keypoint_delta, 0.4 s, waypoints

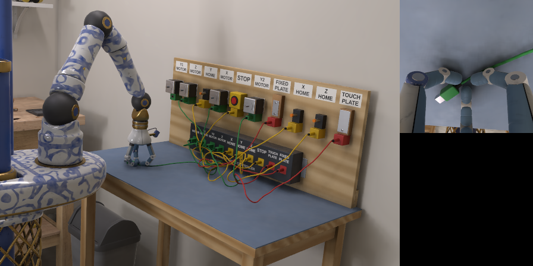R -196 581 1881, 0 100 -1, 34 -1 -94, 17, tips 0 -17 133, 14 8 131, -14 8 133. Base. Camera 582, 2 23 97, 100 -7 0

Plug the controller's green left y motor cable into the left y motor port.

R499504500502500496499500504t500505500i503501502m504498500
